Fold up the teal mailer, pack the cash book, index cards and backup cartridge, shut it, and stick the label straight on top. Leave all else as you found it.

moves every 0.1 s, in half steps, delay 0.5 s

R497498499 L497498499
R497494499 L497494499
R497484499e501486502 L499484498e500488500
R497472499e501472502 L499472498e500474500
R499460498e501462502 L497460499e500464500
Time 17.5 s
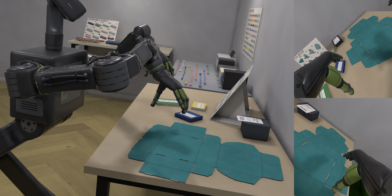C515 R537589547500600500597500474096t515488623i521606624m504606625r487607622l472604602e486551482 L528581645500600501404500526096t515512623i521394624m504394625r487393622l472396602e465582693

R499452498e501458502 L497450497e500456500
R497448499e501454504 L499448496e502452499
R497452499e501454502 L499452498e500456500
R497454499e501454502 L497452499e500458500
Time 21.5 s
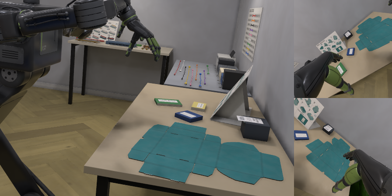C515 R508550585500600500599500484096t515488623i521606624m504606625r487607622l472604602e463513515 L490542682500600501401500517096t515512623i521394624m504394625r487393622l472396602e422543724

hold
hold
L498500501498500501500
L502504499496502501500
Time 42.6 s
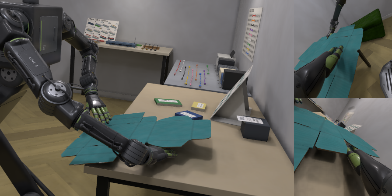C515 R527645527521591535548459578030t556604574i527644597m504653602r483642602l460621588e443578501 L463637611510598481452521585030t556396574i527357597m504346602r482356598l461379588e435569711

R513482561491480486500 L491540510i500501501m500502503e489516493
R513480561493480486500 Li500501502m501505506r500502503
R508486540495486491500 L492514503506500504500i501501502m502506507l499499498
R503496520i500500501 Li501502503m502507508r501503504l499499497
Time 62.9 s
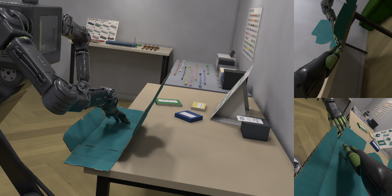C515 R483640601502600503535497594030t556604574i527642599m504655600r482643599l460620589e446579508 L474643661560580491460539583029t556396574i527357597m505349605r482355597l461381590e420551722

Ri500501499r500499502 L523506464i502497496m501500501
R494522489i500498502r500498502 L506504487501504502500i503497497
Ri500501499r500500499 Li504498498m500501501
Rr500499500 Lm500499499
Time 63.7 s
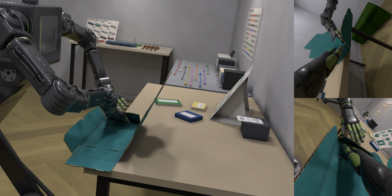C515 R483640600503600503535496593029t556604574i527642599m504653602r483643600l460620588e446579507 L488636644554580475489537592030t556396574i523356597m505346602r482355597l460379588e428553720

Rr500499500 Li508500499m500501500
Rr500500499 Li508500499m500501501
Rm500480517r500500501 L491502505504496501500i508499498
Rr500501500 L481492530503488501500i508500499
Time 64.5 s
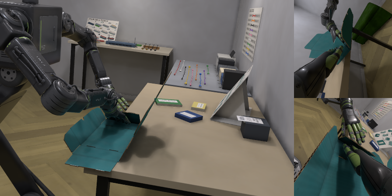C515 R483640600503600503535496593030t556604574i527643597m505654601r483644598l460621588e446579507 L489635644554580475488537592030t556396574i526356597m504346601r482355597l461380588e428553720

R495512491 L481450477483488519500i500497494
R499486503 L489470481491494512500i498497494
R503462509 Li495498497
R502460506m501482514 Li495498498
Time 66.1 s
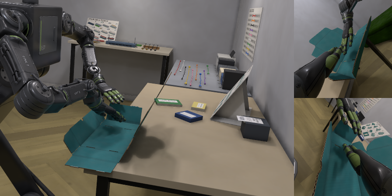C515 R476630577517599497556493583028t556604574i527643596m504650605r482644597l461620589e432577488 L475623626534590472456542580030t556396574i527357597m504347602r482355597l461379588e426551721

R477502398498528477500 L500502396515524514500
R481504398495528474500 L503504395519526512500
R484504400495526474500 L506506398520526510500
R486506399493526475500e440458479 L509508399522528507500
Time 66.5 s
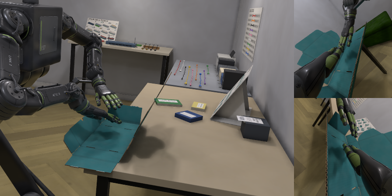C515 R472630561528596495566485573030t556604574i527643596m504653602r482644597l461620589e415576477 L473623610523594473460534585030t556396574i527357597m504347602r482355597l461379588e438559715

R481508398493526475500 L508510397521528505500
R470510402494522477500 L508508397519528506500
R452512413496518482500 L505514407517526507500e545442351
R432514428498510488500 L502536434512518504500
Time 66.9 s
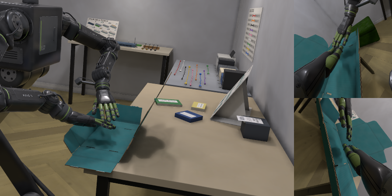C515 R468630538543589486576473560030t556604574i527643596m504653601r482644597l461620589e394570468 L473625587509598483474518595030t556396574i527357597m504347602r482355597l461379588e464561694

R416518443 L499556466507510502500e499520437
R409520453500498500500 L499558503e491540482
R406522463501498502500 L498546520e491536505
R405528478503498503500 L498526520e494522508
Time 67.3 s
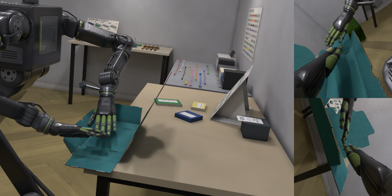C515 R462632515554580475579462548030t556604574i527643596m504653601r482644597l461620589e381560464 L475628566502600499495501600030t556396574i527357597m504347602r482355597l461379588e483551663

R405534495505496507500 Lm499503504e497510499
R408540511503496509500 Lm499506508r500502503l500501500
R419538522503496509500 L499510509507500502500i500502503m500507509r501503503
R453522517 Li500503504m500508510
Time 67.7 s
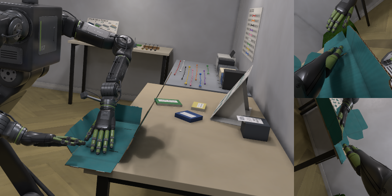C515 R444636503556579474578459547030t556604574i527643596m504653601r482644597l461620589e377548461 L476639560501600503502497600031t556396574i527357597m505344598r482355597l461379588e484551646

Lr501504504l499496495
R501500502501500502500 L496510508507498502500m500509510
Ll499496495
Li500503504m499509511r500503504
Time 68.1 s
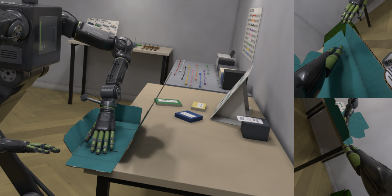C515 R423644503553582479579462548030t556604574i527643596m504653601r482644597l461620589e374547462 L476640561501600501502499600034t556396574i527355594m504341595r482353595l461380589e484554649

Lm499508510r500503504
Li500503503m499509511r500504504
Lm500511513r501504504
R503500503 Li501503503m500512513
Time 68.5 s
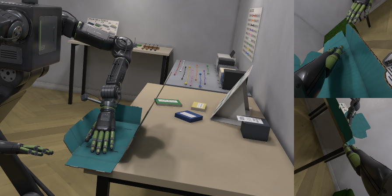C515 R419646504551583480579463548030t556604574i527643596m504653601r482644597l461620589e373550462 L476640560501600500502500600033t556396574i527355596m505342596r482354596l461379588e484554649

Li501503503m500512513r501504504
R501498502 Lr501504504
Lm500513514r501504504
Lm500514514r501504505
R511526496499498498500
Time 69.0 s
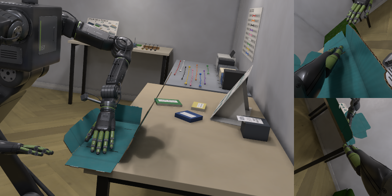C515 R419646504551583480579463548030t556604574i527643596m504653601r482644597l461620589e373549462 L476640560501600500502500600032t556396574i526356597m504343598r482355597l461380588e484554649

R528566488500494494500 Lm500514514r501503504
R547574483499494492500 L498514513i500501501m500515514r500501502
R564554484498494494500 Lm500515515
R578526487499492498500 Lm500516515
R586504491500494500500 Lr500501501
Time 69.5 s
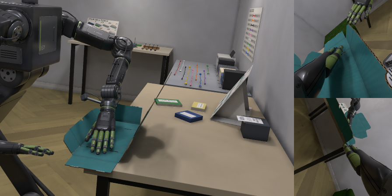C515 R420647504551583480579463548030t556604574i527643596m504653601r482644597l461620589e373550462 L476639560501600499502501600030t556396574i527358598m504345599r482357599l461380588e484554649

R565480492500494500500
R529454492500492500500 Lm500516516
R513436493497490499500 Lm500517516r500500499
R518430498497486497500r500499501 Li499500500
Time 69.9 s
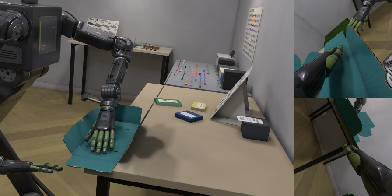C515 R431661500556581482575459552030t556604574i527643596m504653601r482644597l461620589e373562466 L476639560501600499502501600030t556396574i527358598m504345600r482356599l461380588e484554649

R531432508496478495500m500499502r500501500
R543434519494472496500 Li500499499r500499498
R555446529496470499500i500500501m499501499 Lr500499497
R564462537498470501500i499502498m499503496 Lm499517515r500498497
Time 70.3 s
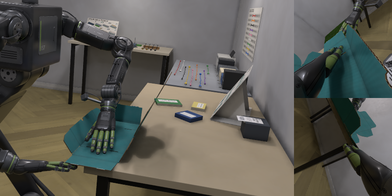C515 R443655498557581485572460557030t556604574i527643596m504653601r483644598l461620589e376560465 L476639560501600499502501600030t556396574i527358598m505345601r483357600l461379588e484554649

R566482543499470503500m499504496 Li500499499r500498496
R563498548499470504500i501504495m500502498 Lr500498495
R547504537499480504500 Lr500497494
R521504516499492503500i502502497 Lr500496493
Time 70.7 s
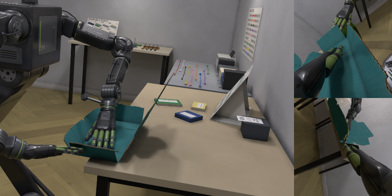C515 R450641501561579492560461570027t556604574i527641599m505651605r483645597l461620589e378548461 L476639560501600498502502600029t556396574i526358598m505347602r483358601l461379588e484554650

Ri502501499 Lm499516515r500498499
R498500501 Lr500500502
hold
Ri502499501 Lm499516515
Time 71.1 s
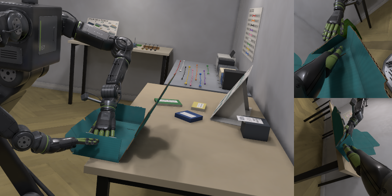C515 R464638510559580504544463582030t556604574i525643597m504654601r483645598l461620589e382551461 L476639560501600498502502600030t556396574i527357597m504347602r483356599l461379588e484554650

Ri503500500
Ri503499501
hold
hold
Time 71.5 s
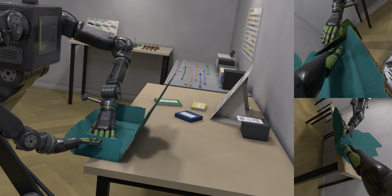C515 R465638511559581505544464582031t556604574i526645595m504654601r483645598l461620588e384553462 L476639561501600498502502600030t556396574i527357597m504347602r483354596l461379588e484554650

R478488480500510500500i502498502
R460476459504522501500
R460466459510524503500i502498502 Ll500501500
R467460473515522507500
R480452503523518511500
R485448531526514512500i499500500 L498510507m500516515l499496495
R472460546517508507500i499501499 L499484496
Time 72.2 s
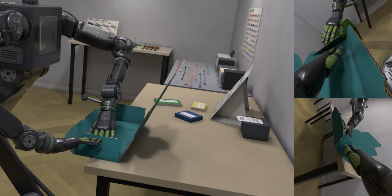C515 R463638509559581503546463581030t556604574i527644596m504654601r483645598l461620588e383551461 L476639561501600498502502600030t556396574i527357597m504346602r483355597l461379588e484554650

R454480550511506500500i498501499 L497456486
R446490553508506497500 L496446489m499514512
R448490550506504498500 L499448503507498502500m499500500
R467492533504502499500 L505460543506490511500m500488489
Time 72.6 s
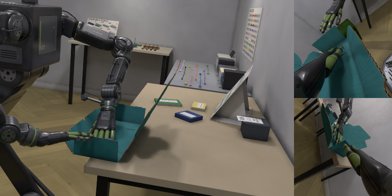C515 R456629504555583504560457567029t556604574i529642598m504654601r483645598l461620588e380538460 L476639561501600498502502600030t556396574i527357597m504347602r483355597l461382591e484554650

R488496513 L514470582505482521500m501485486
L520476599506478528500m501489489
L519476597506476530500
L517478583506478530500m500498498
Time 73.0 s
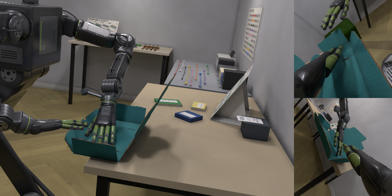C515 R447624514554584510565451558030t556604574i527643597m504654601r483645598l461621588e379534459 L476632558501600503502497600022t556396574i527357597m504362616r483355597l461379588e485548647

L516482569506480528500m500499499
L516486558506480530500
L518488551506480530500
L519490546506480530500
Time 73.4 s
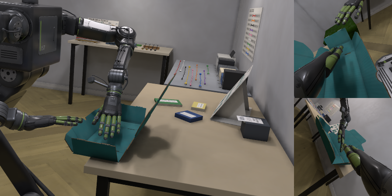C515 R443623518554583511565450557030t556604574i527643597m504654601r483645598l461621588e379534460 L478625573487599505491493599029t556396574i527356597m504349604r483355597l460379588e485541661

L517498543506480528500
L512526534504484522500l500501500e493522509
L504554524503490514500
L488558519503496508500
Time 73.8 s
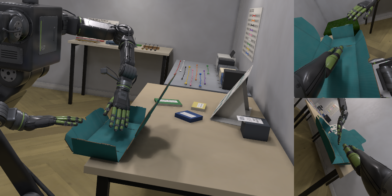C515 R443623518554583511565450557030t556604574i527643597m504654601r483645598l461621588e379534460 L481621588465593505477486596030t556396574i527356597m504347602r483355597l460379588e481541676

L477544519l499496495
L483524512r499500499
L486516509r498501501l498497495
Lr497503504
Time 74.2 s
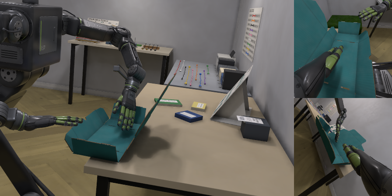C515 R443623518554583511565450557030t556604574i527643597m504654601r483645598l461621588e379534460 L484621597446584502467477592030t556396574i527356597m504347602r483355597l460379588e478544681

Lr497504505l497499497
R499502509 L497510503r497505506l497499497
R493512541497500497500 L517510500505500507500r497508509l497499497
R486522575494498496500 L539510497505498507500m499501501r496507508l496499497
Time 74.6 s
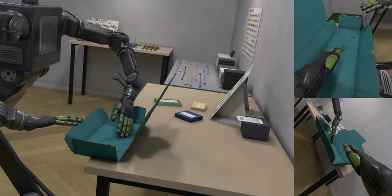C515 R443623518554583511565450557030t556604574i527643597m504654601r483645598l461621588e379534460 L482630599445584500465478591030t556396574i527356597m505346602r484351593l462378587e476549683

R483528589494498496500 L555510493506494506500m499501501r495506507l496499496
R483528591494498496500 L557510493r494506507l496500496e516506461
R490526591496496501500e500588525 L559510494506494506500l496499495e517506458
R497524588498492507500 L556510495508494506500r492506506
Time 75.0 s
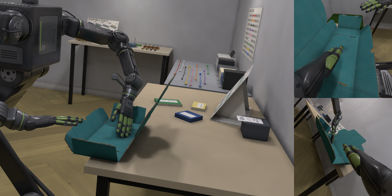C515 R443623519554583511565450557030t556604574i527643597m504654601r483645598l461621588e379535460 L482630600446584499465479591030t556396574i527356597m505346601r484351592l462378586e476550683

R506520578502488516500 L534510499r490505505l497497494
R512516570507486525500 L511510502508496506500r488505505l500499500
R516512562510484528500 Lm499500500r487505505l502501504
R516512558510484528500 Lr486505505
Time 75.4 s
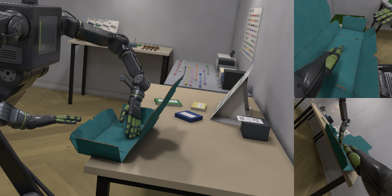C515 R439629537557581508563450560030t556604574i527643597m504654601r483645598l461621588e377553463 L492630597446584497464479591030t556396574i527356597m505347602r489355597l461377585e477552678

R517512555510484528500 Lr485505505l502502504
R516510552509484526500 Lr484505505l501502503
R511504532504490518500 Lr483505505l501501502
Lr482504504
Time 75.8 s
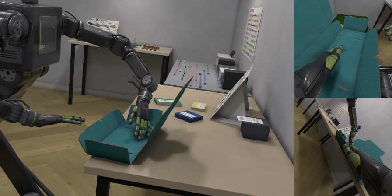C515 R440634554547587513564456564030t556604574i527643597m504654601r483645598l461621588e380568468 L499630596445584496462479590030t556396574i527356597m505347602r491356598l457375579e479553674

Lr481504503
Lr480504503
R500500500
Lr480505502l500501501
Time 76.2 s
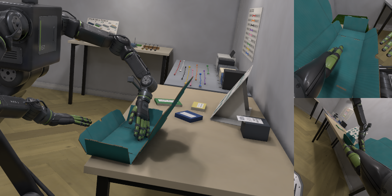C515 R443637567526593524564464568030t556604574i527643597m504654601r483645598l461621588e392574471 L499630596446584496462480590030t556396574i527356597m504347602r490356598l460376584e479553674

Lr482508506
hold
R519500519501508502500 Lr483508506
R550500546499520503500e546552541 Lr483507504l500500499
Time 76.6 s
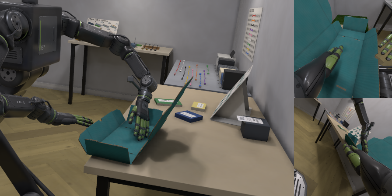C515 R443637568523594525564466569030t556604574i527643597m504654601r483645598l461621588e395575471 L499630596446584496462480590030t556396574i527356597m504347602r487355598l460377585e479553674

R572492553495524504500 Lr484507504
R577482543492520507500 Lr485508505
R574476518491512510500 Lr487510508
R570472494491504512500l499503496 Lr488510508
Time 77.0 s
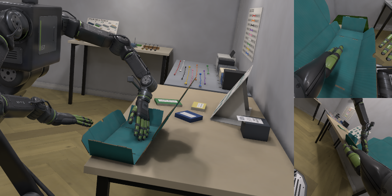C515 R443637568523594525564466569030t556604574i527643597m504654601r483645598l461621588e394575471 L499630596446584496462480590030t556396574i527356597m504347602r482353595l460378586e479553674

R567478481491502512500l498503495 Lr489511509
R565492479489500512500r499500500l497504494 Lr493510510
R560510479489500512500r498500500l497504494 Lr493511511
R553522481489500512500l498503494e546476509 Lr495512513
